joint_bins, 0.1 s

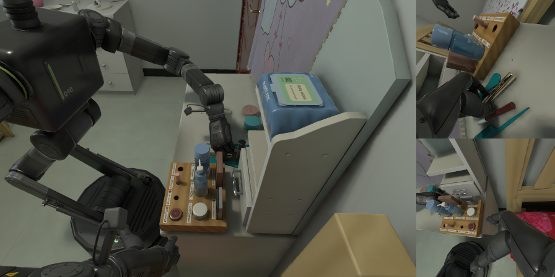R joints 103 77 -105 88 -53 66 -158, 446 -351 164, -41 67 -62, 87 7 -49, 96, tips 15 -12 123, 21 106 124, 4 106 125, -13 107 122, -28 104 102. L joints 61 28 -67 87 65 -50 -42, 561 33 17, 39 4 -92, -9 100 0, 4, tips 15 -34 124, 16 -61 125, 6 -44 72, -10 -40 64, -21 -39 57. Torso joints 234. Base. Camera 608 -510 639, -14 69 -71, 98 20 0

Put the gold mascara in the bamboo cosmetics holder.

128 128 128 128 128 128 128 255 128 128 128 128 128 128 128 128 128 128 128 128 128 128 128 129 129 128 130 127 127 130 0 128 128 128 128 128 128 128 128 127 128 128 127 128 128 128 128 128 128 128
